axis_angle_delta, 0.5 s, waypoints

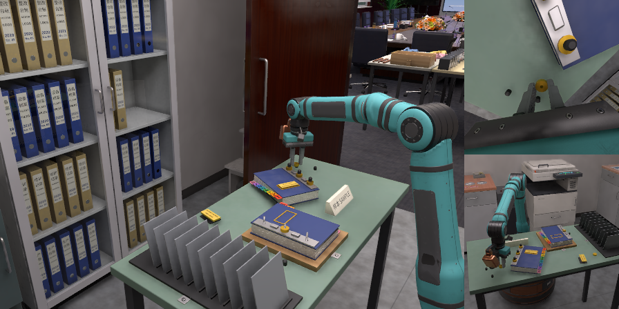R 766 -126 51, 0 1 -100, 47 88 1, 24. Base. Camera -248 1011 695, 72 -58 -38, -62 -78 0

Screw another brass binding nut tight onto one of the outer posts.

position: -7.6 7.3 7.8; rotation: -0.01 -0.01 1.00 23.8; gripper: 0.0
base: 0.0 0.0 0.0
